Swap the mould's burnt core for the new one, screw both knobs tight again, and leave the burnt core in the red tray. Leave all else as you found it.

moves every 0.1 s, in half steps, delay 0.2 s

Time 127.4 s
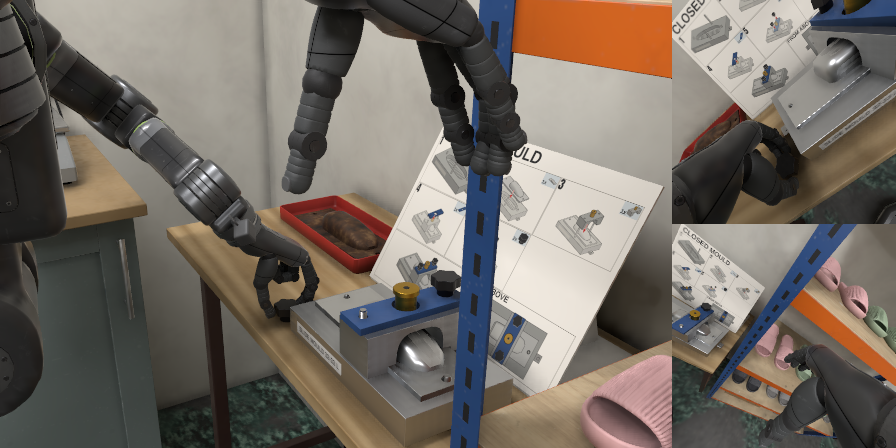C522 R509529349500600500592500539096t515488623i521606624m504606625r487607622l472604602e448518282 L482625481500600500410500457034t515478624i524430625m506429625r490460566l479461560e411561532

Lt504461485i498517494m500516493r500500497
Lt506452477i497523491m499522490l501500497
Lt506455478i497524491r500500497l501499497
Lt506455478i496526491m499524490r500500497
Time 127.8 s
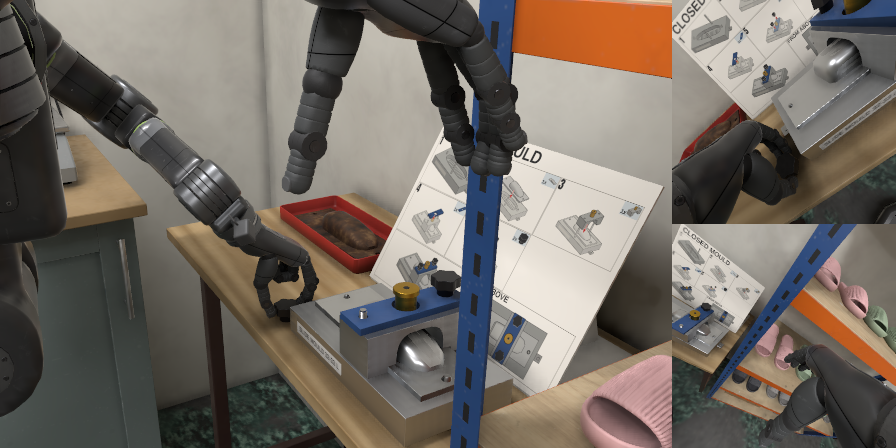C522 R509529349500600500592500539096t515488623i521606624m504606625r487607622l472604602e448518282 L482625481500600500410500457030t515476624i524431625m506431625r490460564l478461558e411561532

Lt506458481i497524492m499523491l501499498
Lt505465486i497520494m499519493r500500497l500500498
Lt504467487i498518494m498518493l500500498
Lr499500497l500500498
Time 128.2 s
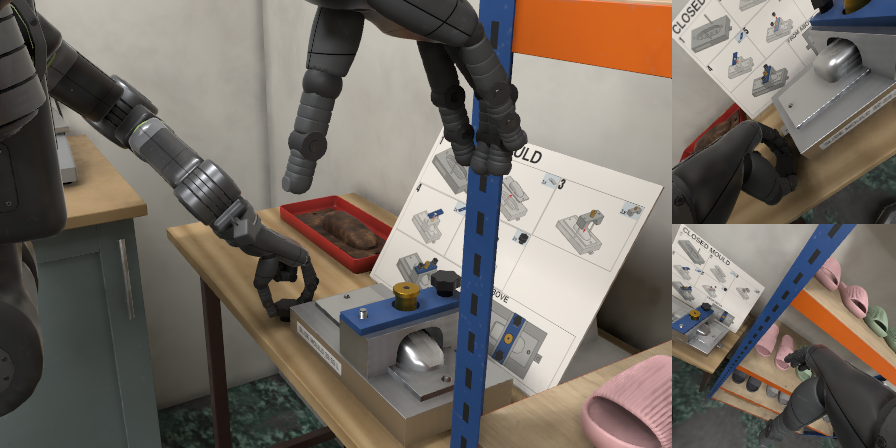C522 R509529349500600500592500539096t515488623i521606624m504606625r487607622l472604602e448518282 L482625481500600500410500457029t515475624i524431625m507431625r491460561l479460555e411561532

Lt504466487r499499497l500499498
L502500504
hold
L500486503r500499499l500499499
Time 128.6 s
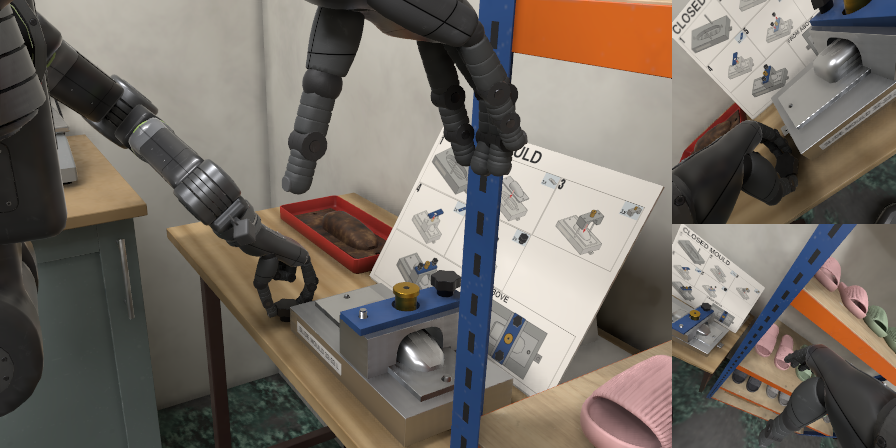C522 R509529349500600500592500540096t515488623i521606624m504606625r487607622l472604602e448518282 L482625481500600500410500457029t515475624i524431625m506431625r490460558l479460553e411561532

L499466502e507484508
L504440495e514478511
L510420487r500498499e525476507
L520418468t505464486i497520494e546488493
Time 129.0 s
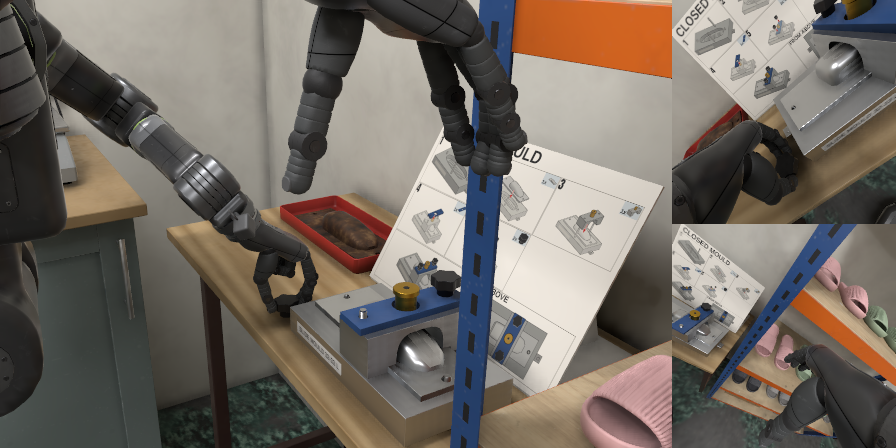C522 R509529349500600500592500540096t515488623i521606624m504606625r487607622l472604602e448518282 L482622481500600500410500457029t515475624i524431625m506431625r490458556l478458551e412559533

L535430446e571502472
L544444428t506460482i497522492m499521491e587512454
L549450422t504464485i498520493m500519492e593510443
L549456422t504466487i498519494m500517493e591508437
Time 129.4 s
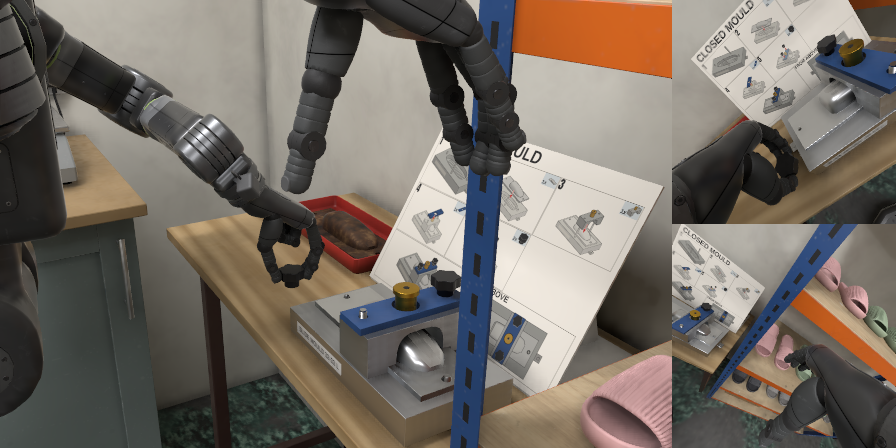C522 R509529349500600500592500539096t515488623i521606624m504606625r487607622l472604602e448518282 L485607475500600500410500457029t515475624i524431626m506431625r490457556l478458551e420557532

L548458420e587504431
L548460420i497518494e583500428
L549460419e578494424
L549468419e570492420
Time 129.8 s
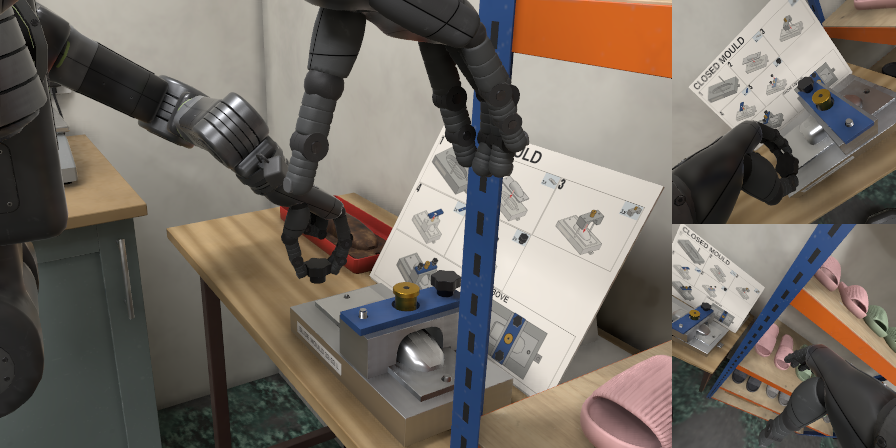C522 R509529349500600500592500539096t515488623i521606624m504606625r487607622l472604602e448518282 L496597458500600500410500457029t516476624i524432625m506431625r490457556l478458551e439558519

L548478420
L538500436
L524518460
L511524483t504462484i497521493m499519492
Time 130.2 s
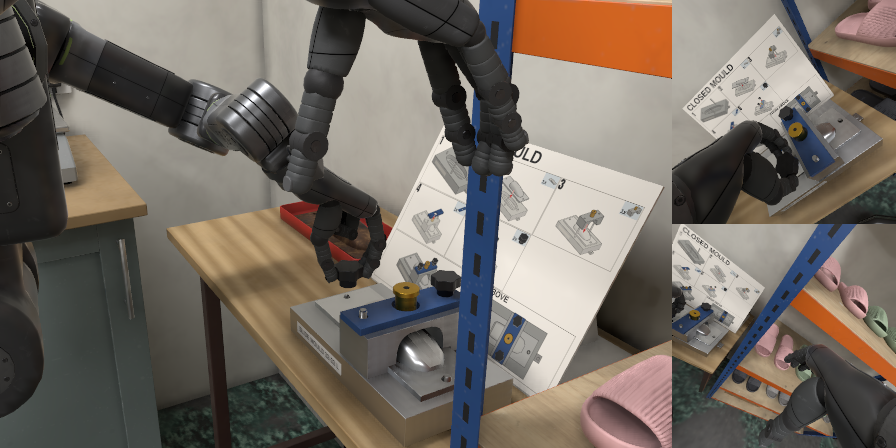C522 R509529349500600500592500539096t515488623i521606624m504606625r487607622l472604602e448518282 L506591441499600500410499457029t516476624i524432625m506431625r490457556l478458551e454557503

Lt504464486i497520494m499518493
Lt503466487i497518494m500517493
hold
hold
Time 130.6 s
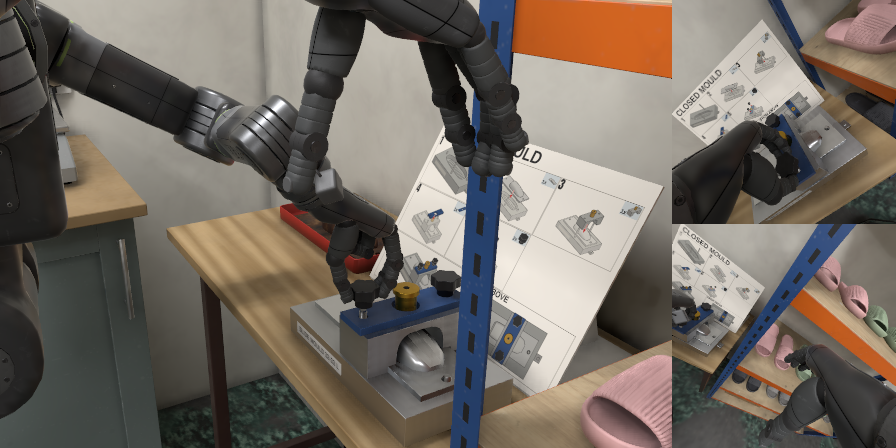C522 R509529349500600500592500539096t515488623i521606624m504606625r487607622l472604602e449518282 L509594435499600500410500457029t516476624i524431625m505431625r490457556l478458551e456559497

L500502503
L500508503
L500514503
L499514502
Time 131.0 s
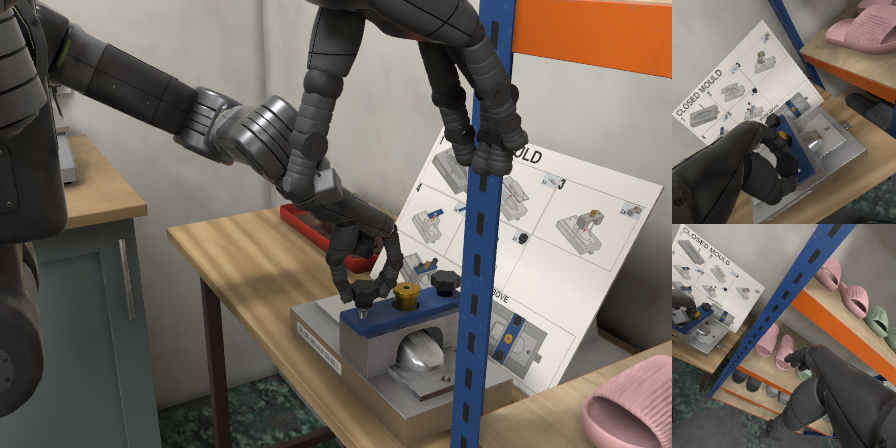C522 R509529349500600500592500540096t515488623i521606624m504606625r487607622l472604602e448518282 L509594435500600500410500457030t516476624i523431625m506431625r490457556l478458551e456559497

L499510502500528500500
L499508504500572500500t504461484i498521493m499519492e481472566
L501502506500604500500t503463486i498519494m499518493e473456589
L501502506500614500500t504459482i498521492m499520491
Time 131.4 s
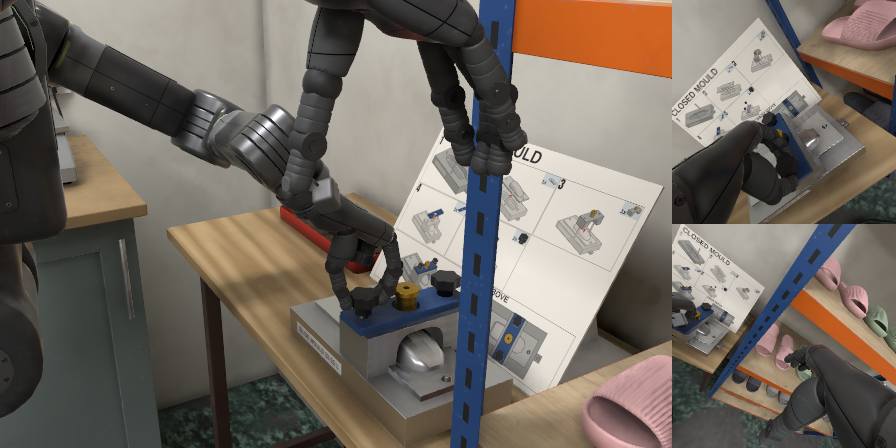C522 R509529349500600500592500539096t515488623i521606624m504606625r487607622l472604602e448518282 L509597435500600500407500463030t516476624i523432625m506432625r490457556l478458551e455559499

L501502506498612499500t504455478i497524491m500522490e478448569
L498502506497602500500t505453477i497525491e492436552
L499502507497584500500
L501502506497550500500m498523489e504462514
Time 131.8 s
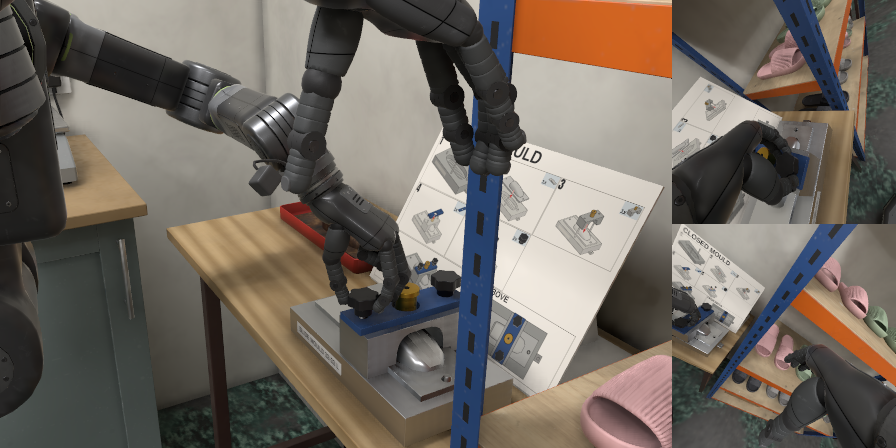C522 R509529349500600500592500539096t515488623i521606624m504606625r487607622l472604602e448518282 L509597435500600501407500538029t516476624i524432625m506432625r490457556l478458551e450550515

L501502506498518499500
L501502506500504500500
hold
hold
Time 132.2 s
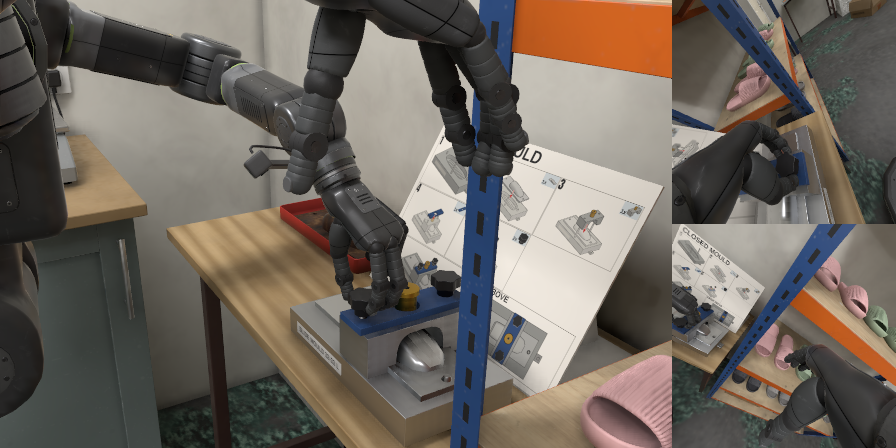C522 R509529349500600500592500540096t515488623i521606624m504606625r487607622l472604602e448518282 L509597435500600500429500570029t517475624i523432625m506432625r490457556l478458551e450541519

L501500506t502468488i498517495m500516494
L501498506t500492498i500504499m500504499
Lt500501500i500499500m500499500
Lt500501500i500499500m500499500
Lt500501500i499499500m500499500
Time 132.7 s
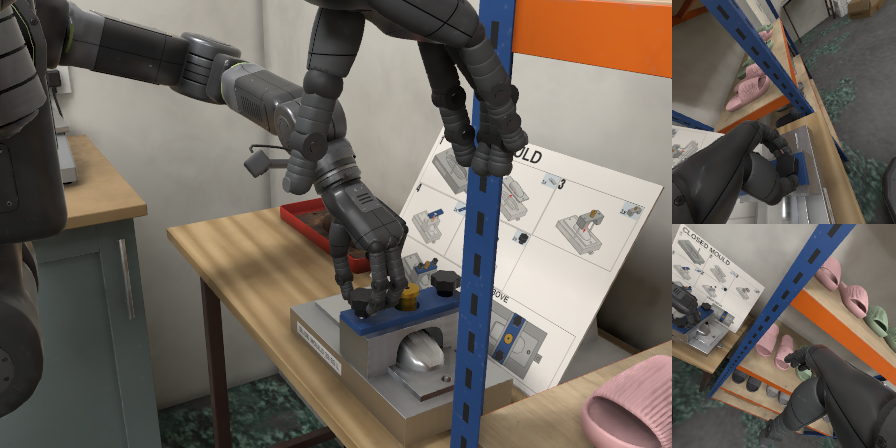C522 R509529349500600500592500539096t515488623i521606624m504606625r487607622l472604602e448518282 L509597435500600500429500571031t516476624i524430626m506431625r490457556l478458551e450541519

L502500501t500502500i499498500m500498500
L509498492t500507500i500494500m500494500r500501502l500501501
L518498484t499508500i500492500m500492500r500504504l501502505
L534496489t498506500i501496500m500496500r500501505l500501503
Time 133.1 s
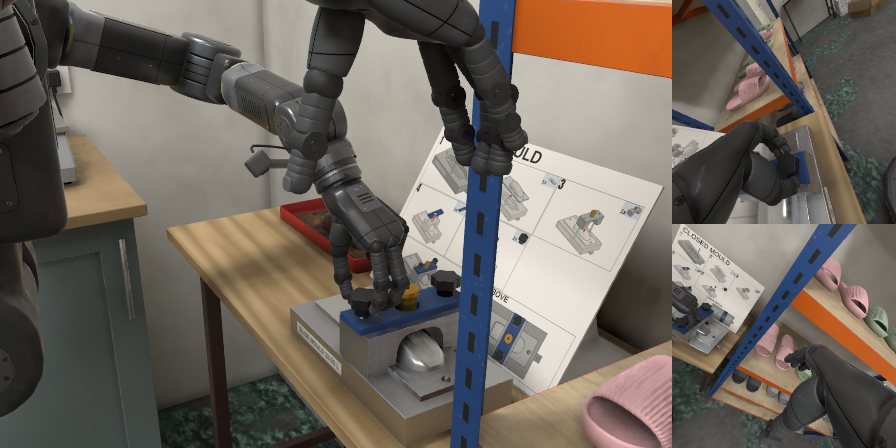C522 R509529349500600500592500540096t515488623i521606624m504606625r487607622l472604602e448518282 L509597436500600500429500570036t517479624i523428626m506428625r490457556l478458551e450541519

L544498499i500500499r500501503l501502506
L545498492t498495500i500502500r500499505
L536498477t499490500m501501500
L514496463t501488500l500500502
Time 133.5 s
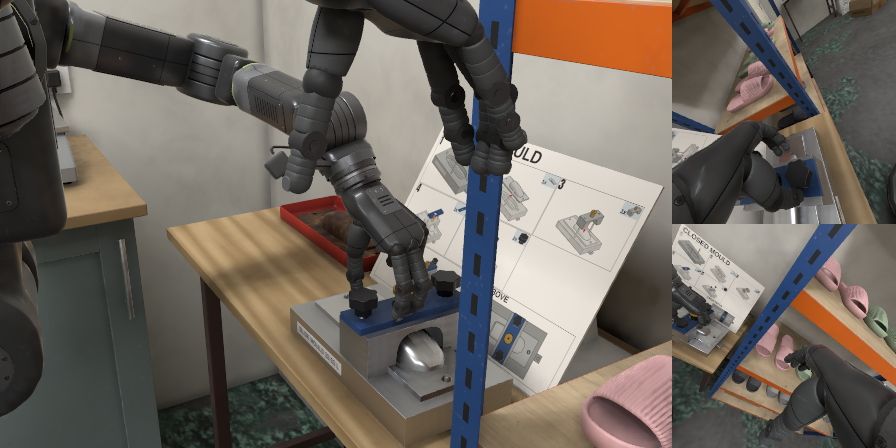C522 R509529349500600500592500540096t515488623i521606624m504606625r487607622l472604602e448518282 L516597434499600500429499570055t514493624i524423625m506423625r490459561l478460556e454541515

L491496457t504487500r500500502
L464498464t507489500
L446500478t511494500r500501501
L443502504t511502501r500501501
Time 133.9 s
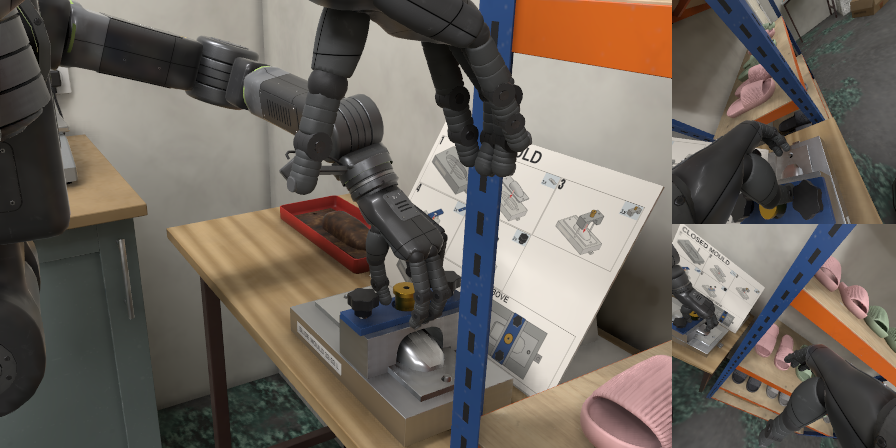C522 R510529349500600500592500539096t515488623i521606624m504606625r487607622l472604602e448518282 L519597427500600500429500571041t507479623i523423626m507423625r490459565l478461559e458541510

L456504527t509509502e479498530
L481504544t504512502
L507504549t499513502
L533502539t495512501
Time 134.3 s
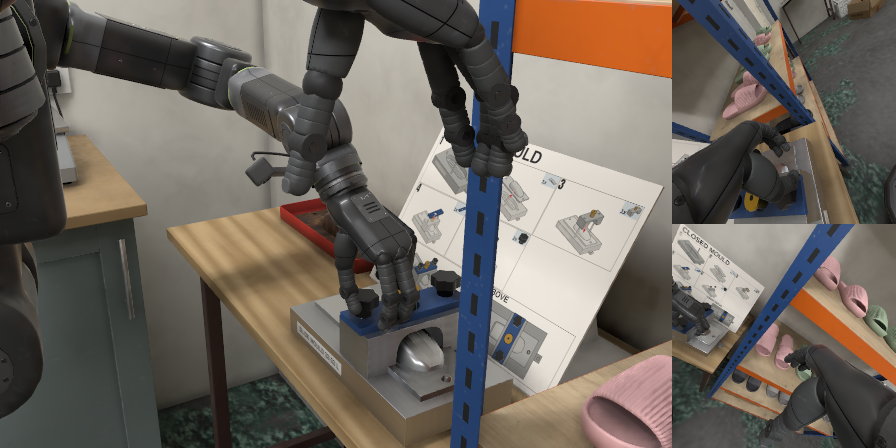C522 R509529349500600500592500539096t515488623i521606624m504606625r487607622l472604602e448518282 L510597427500600500429500571034t522473623i523423626m507423625r490460566l478461559e455542513

L551502525t493509501
L553502504t487501500
L543500481t487491500
L518498461t491484500
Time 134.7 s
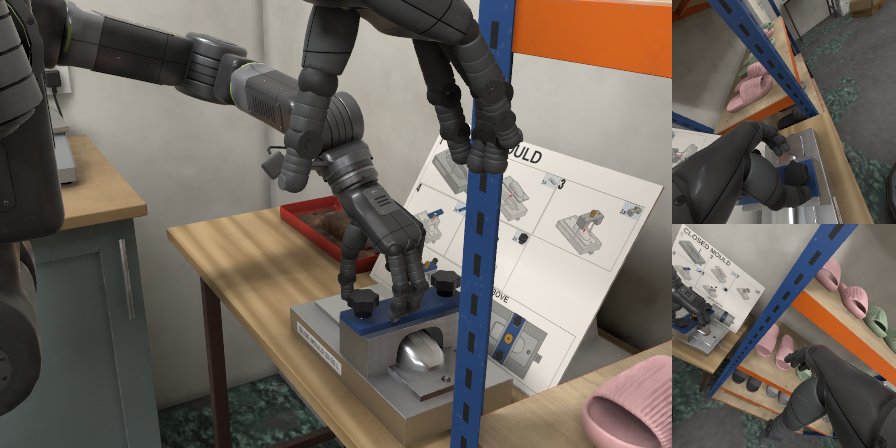C522 R509529349501600500592500540096t515488623i521606624m504606625r487607622l472604602e448518282 L514597433499600500429500570057t526495624i523423626m507424625r490460566l478461559e454541515

L492498455t498483500
L464498464t504485500
L446498478t509489500
L445502502t512499501
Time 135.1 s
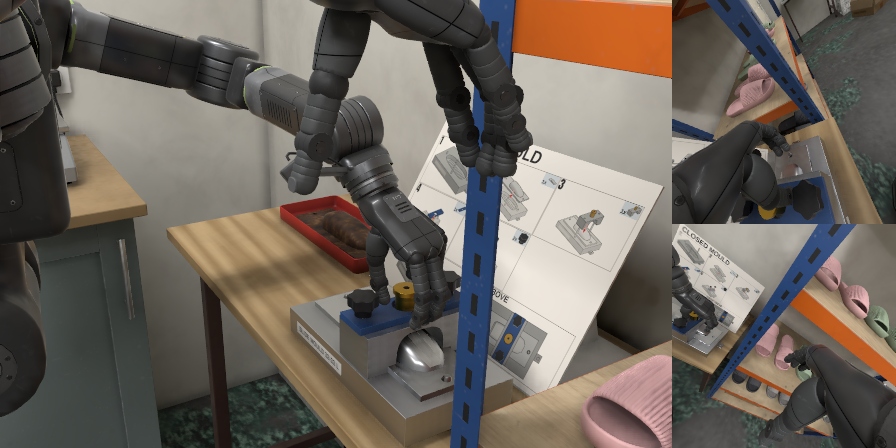C522 R510529349500600500592500539096t515488623i521606624m504606625r487607622l472604602e448518282 L519597427500600500429500571044t504482623i523423626m507423625r490460566l478461559e458541510

L455504525t511508502
L478506544t507514503e481492531
L506506551t502517503e486488524
L532504543t496517502
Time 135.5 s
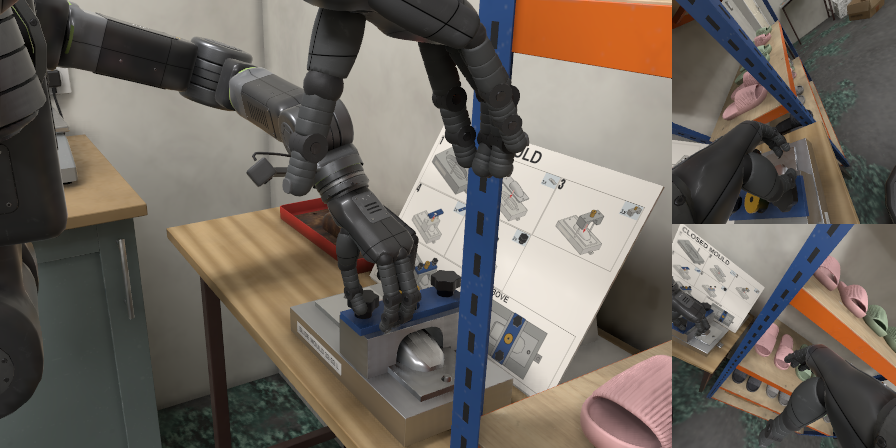C522 R509529349500600500592500539096t515488623i521606624m504606625r487607622l472604602e448518282 L510597427500600500429500571030t520468622i523423626m507424625r490460566l478461559e455542513

L551502530t492514501
L555502505
L545500482t489494500
L518500461t490486500
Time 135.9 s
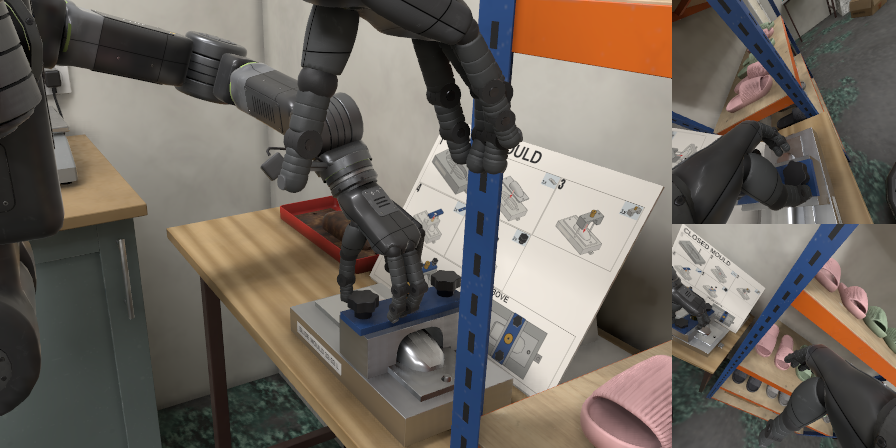C522 R509529349500600500592500540096t515488623i521606624m504606625r487607622l472604602e448518282 L515598434499600500429499570059t524497624i523424626m507424625r490460566l478461559e454540516

L490498454t495483500
L464498461t501482500
L446498475t509486500
L443502501t513495501
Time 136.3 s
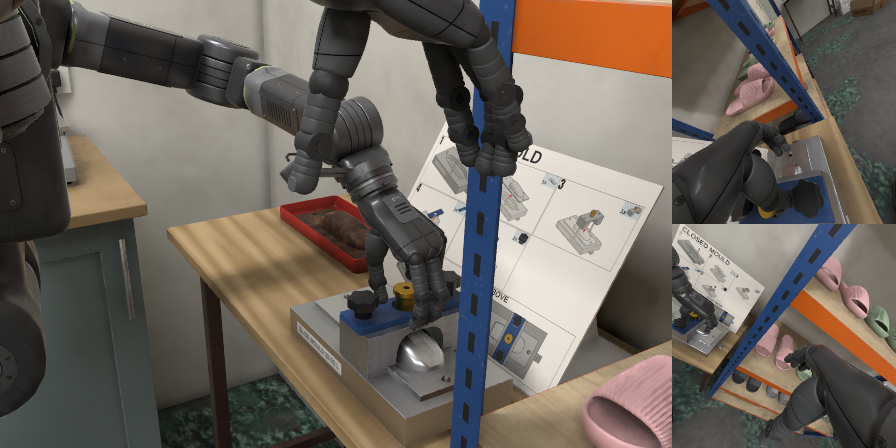C522 R510529349500600500592500540096t515488623i521606624m504606625r487607622l472604602e448518282 L520598429500600500429500571052t504490623i523424626m507424625r490460566l478461559e458541510

L453504524t513506503
L478506544t510513503e481492531
L503508551t505518504e486490524
L533506546t498520503
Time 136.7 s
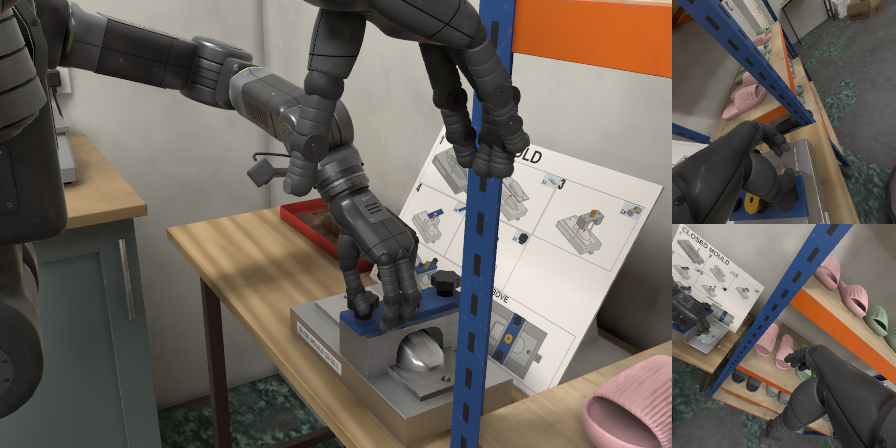C522 R509529348500600500592500539096t515488623i521606624m504606625r487607622l472604602e448518282 L510597427500600500430501571027t518466622i523424626m507424625r490460566l478461559e455542513

L551504530t493518502
L555504508t486511501
L548502484t484498500
L521500463t487487500
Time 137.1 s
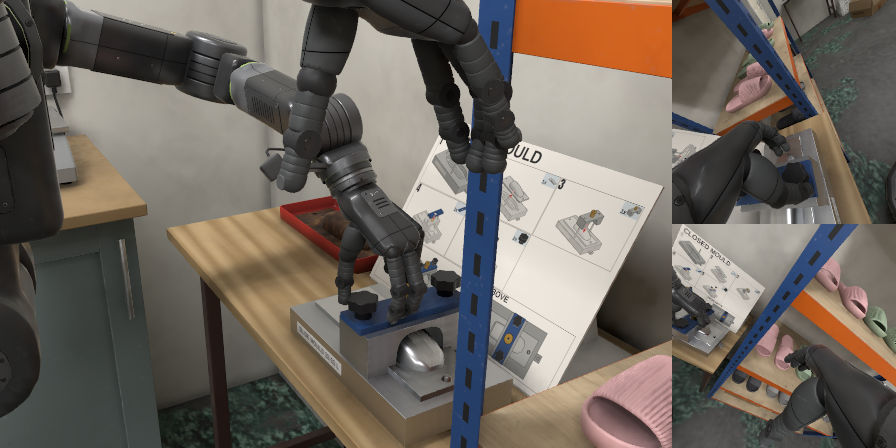C522 R508529349501600500592499540096t515488623i521606624m504606625r487607622l472604602e449518282 L513598433499600500429500570055t531493624i523424626m507424625r490460566l478461559e454540515

L493498454t493482500
L464498461t501481500
L447498473t509483501
L441500497t515491501
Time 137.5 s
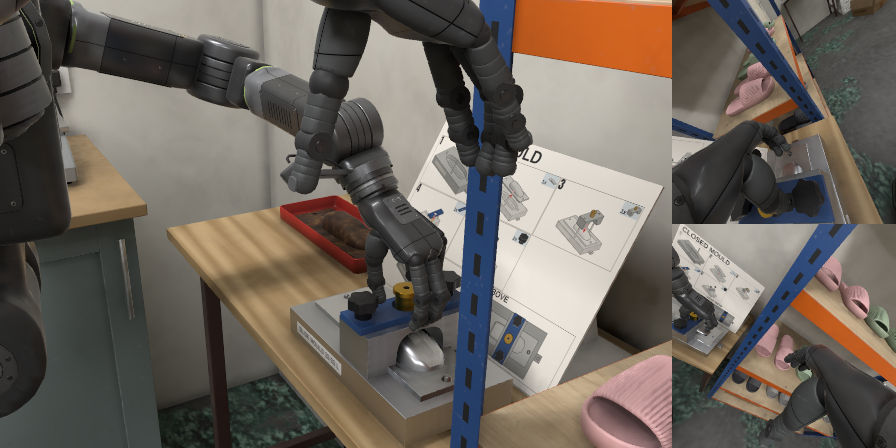C522 R510529349500600500592500540096t515488623i521606624m504606625r487607622l472604602e448518283 L519598428500600500429500571052t501490623i523424626m507424625r490460566l478461559e458541510

L447504522t514503502
L470506548t513512503e474494536
L493508561t507518504
L508506557t500521504
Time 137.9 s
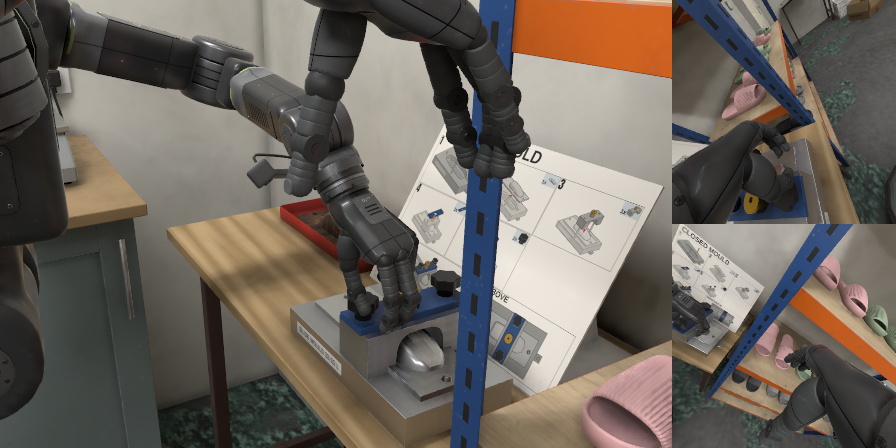C522 R509529348500600500592500539096t515488623i521606624m504606625r487607622l472604602e448518282 L510597427500600500430500571026t517465621i523424626m507424625r490460566l478461559e456542513

L511506544t494519503
L503502515t493511501
L491500495t494500500
L490498490t495495499
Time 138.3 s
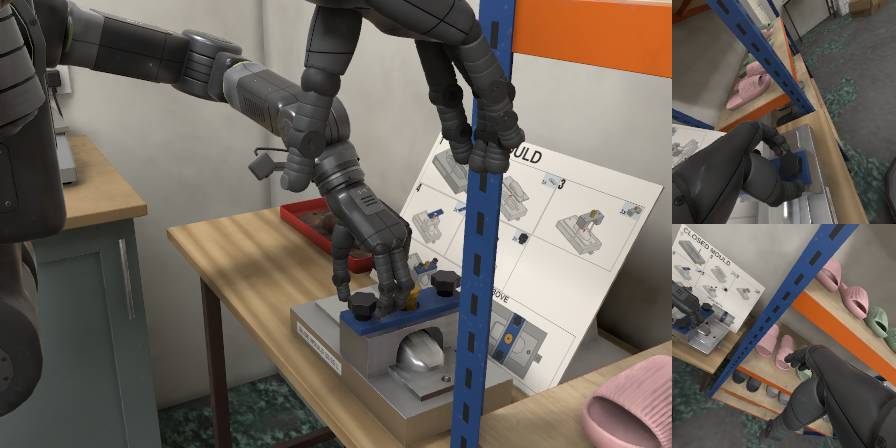C522 R509529350500600500592500540096t515488623i521606624m504606625r487607622l472604602e449518282 L510598437500600500429500570048t521487625i523424626m507424625r490460566l478461559e451540519

hold
hold
L498498503
L498500503500494500500
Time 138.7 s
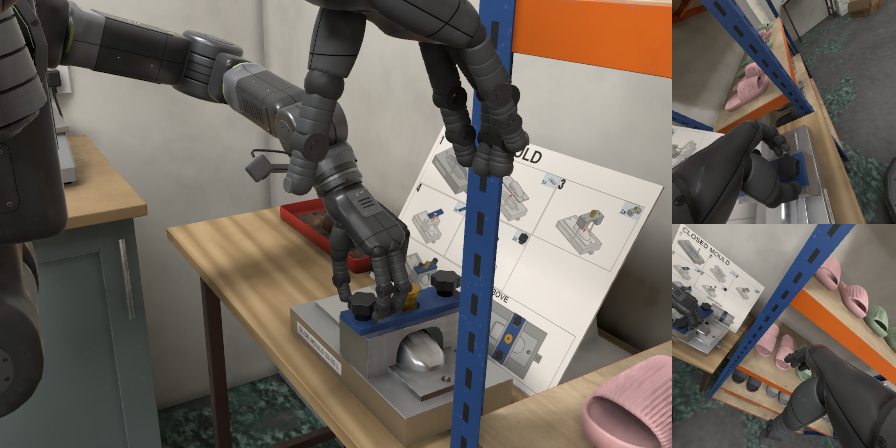C522 R509529349500600500592500539096t515488623i521606624m504606625r487607622l472604602e448518282 L509598435500600500429500570045t516484624i523424626m507424625r490460566l478461559e451540519

L499500502502458501500e491542488
L499500502502420501500
L499500502500400500500
L502498501500396497500t500498500i500504500m500503500
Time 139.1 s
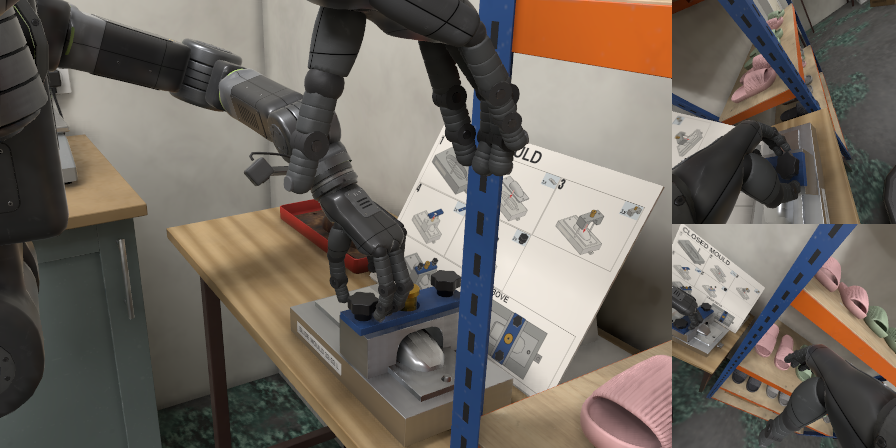C522 R509529349500600500592500540096t515488623i521606624m504606625r487607622l472604602e448518282 L509598435499600500417499556045t515483624i523424626m507424625r490460566l478461559e450543518

L500500500501392498500t500496500i500506500m500505500
L499500502501400498500t500496500m500505500
L499498502503436500500t500496500i500506500m500505500
L500498503503474500500t500496500i500506500m500505500
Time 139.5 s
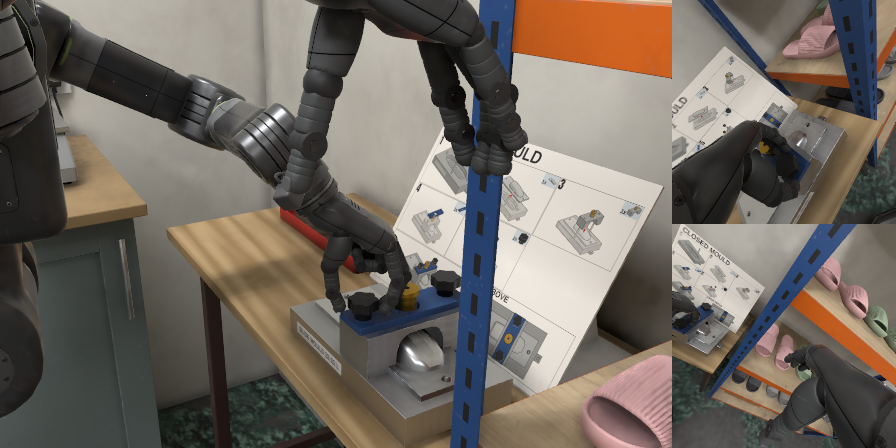C522 R509529349500600500592500539096t515488623i521606624m504606625r487607622l472604602e448518282 L509599435499600499401499485039t515481624i523428626m507427625r490460566l478461559e452556507

Lt499496500i500501500m499500500
L498500503500506500500t500499500i500502500m500501500
L498500503500546500500t501481496i499510497m499509497r500500499l501500499e492478539
L500500503500588500500t503464487i498521493m499519492r500500497l501500497
